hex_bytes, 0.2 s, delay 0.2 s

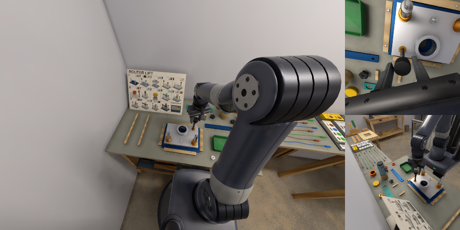R 138 559 399, 0 100 0, -95 0 -31, 41. Base. Head 9 52. Camera 707, 0 79 62, 100 0 0

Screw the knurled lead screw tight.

80A7FF7FE8038022BAA11800800800800800
